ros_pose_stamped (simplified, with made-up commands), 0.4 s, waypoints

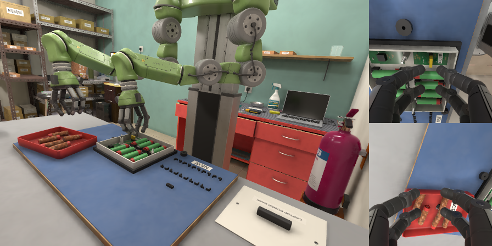R 517 -282 111, 0 23 -97, -40 89 21, 32, tips 19 -24 146, 18 24 147, -18 24 146, -18 -24 146. L 391 -46 70, 0 26 -97, -100 1 0, 17, tips 18 17 147, 18 -17 147, -18 -17 146, -18 17 147. Base. Camera 837 487 314, -78 -55 -28, -59 80 9
right_pose: {position: {x: 0.5167, y: -0.2817, z: 0.1112}, orientation: {x: -0.206, y: 0.972, z: 0.112, w: 0.023}}
right_gripper: {position: 0.0319}
right_thumb: {thumb_x: 0.0186, thumb_y: -0.0240, thumb_z: 0.1463}
right_index: {index_x: 0.0184, index_y: 0.0239, index_z: 0.1465}
right_middle: {middle_x: -0.0184, middle_y: 0.0241, middle_z: 0.1464}
right_ring: {ring_x: -0.0184, ring_y: -0.0241, ring_z: 0.1463}
left_pose: {position: {x: 0.3911, y: -0.0456, z: 0.0704}, orientation: {x: -0.699, y: 0.703, z: 0.092, w: 0.091}}
left_gripper: {position: 0.0173}
left_thumb: {thumb_x: 0.0182, thumb_y: 0.0165, thumb_z: 0.1465}
left_index: {index_x: 0.0184, index_y: -0.0168, index_z: 0.1466}
left_middle: {middle_x: -0.0184, middle_y: -0.0165, middle_z: 0.1463}
left_ring: {ring_x: -0.0184, ring_y: 0.0166, ring_z: 0.1466}
base: {forward: 0.0000, left: 0.0000, turn_left: 0.000}

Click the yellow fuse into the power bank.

right_pose: {position: {x: 0.5166, y: -0.2815, z: 0.1113}, orientation: {x: -0.206, y: 0.972, z: 0.112, w: 0.023}}
right_gripper: {position: 0.0318}
right_index: {index_x: 0.0184, index_y: 0.0238, index_z: 0.1466}
right_middle: {middle_x: -0.0184, middle_y: 0.0240, middle_z: 0.1465}
right_ring: {ring_x: -0.0184, ring_y: -0.0240, ring_z: 0.1464}
left_pose: {position: {x: 0.3908, y: -0.0461, z: 0.0683}, orientation: {x: -0.699, y: 0.703, z: 0.093, w: 0.091}}
left_gripper: {position: 0.0021}
left_thumb: {thumb_x: 0.0182, thumb_y: 0.0083, thumb_z: 0.1465}
left_index: {index_x: 0.0184, index_y: -0.0086, index_z: 0.1466}
left_middle: {middle_x: -0.0184, middle_y: -0.0099, middle_z: 0.1463}
left_ring: {ring_x: -0.0184, ring_y: 0.0086, ring_z: 0.1466}
base: {forward: 0.0000, left: -0.0001, turn_left: 0.000}
